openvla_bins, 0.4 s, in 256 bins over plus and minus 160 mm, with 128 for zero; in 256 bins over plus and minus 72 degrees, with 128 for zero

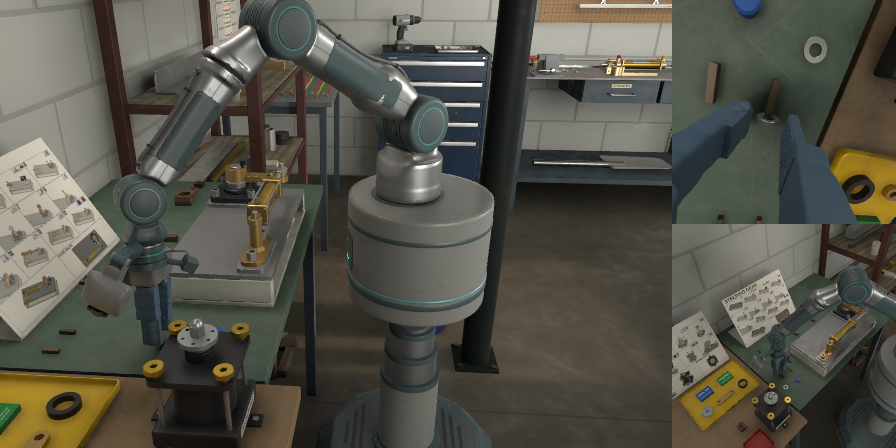R -320 198 987, 0 96 27, -9 27 -96, 33. Base. Camera 1441, 0 -91 -41

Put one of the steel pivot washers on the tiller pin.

128 140 134 128 128 128 94 128 128 128
